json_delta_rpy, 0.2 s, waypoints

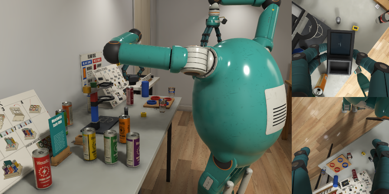R 243 -183 462, 0 0 -100, 0 100 0, 126, tips 0 -75 146, 12 74 147, -12 74 147. L 507 175 279, 24 -11 -96, -40 -92 0, 45, tips 0 31 144, 12 -31 146, -12 -32 146. Base. Camera -602 1010 523, 74 -62 -25, -64 -77 0

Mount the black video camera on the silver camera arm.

{"right": {"position": {"x": 0.2, "y": 0.0, "z": -0.1}}, "left": {"position": {"x": 18.4, "y": 22.9, "z": 48.0}, "rotation": {"roll": 0.0, "pitch": 0.0, "yaw": -4.5}, "grip": 0.24, "thumb": {"thumb_x": 0.0, "thumb_y": -40.2, "thumb_z": -19.6}, "index": {"index_x": 0.0, "index_y": 33.0, "index_z": -11.9}, "middle": {"middle_x": 0.0, "middle_y": 33.0, "middle_z": -11.9}}, "base": {"forward": 0.0, "left": -0.1, "turn_left": 0.0}}
